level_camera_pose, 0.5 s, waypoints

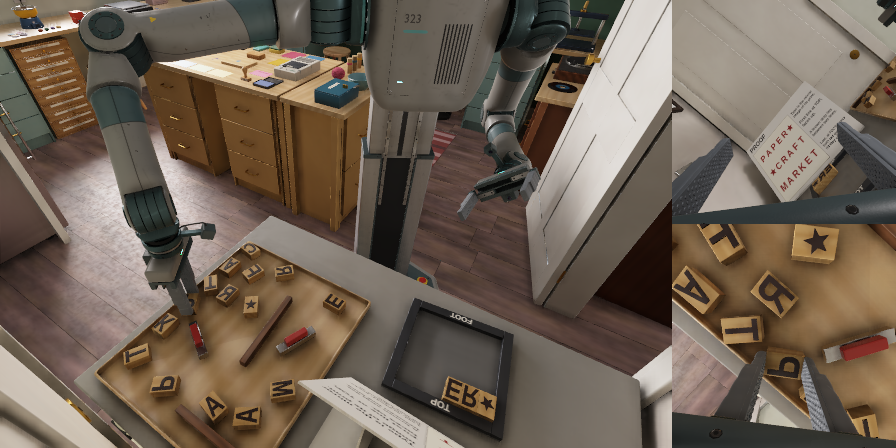R -316 655 481, 1 100 0, 6 0 -100, 44. L 351 471 607, -54 -15 -83, -67 67 32, 128. Base. Camera 1530, 1 66 75, 100 -2 0
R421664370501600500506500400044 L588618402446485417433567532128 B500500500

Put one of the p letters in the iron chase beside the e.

R438651364500600500506500400034 B500500501
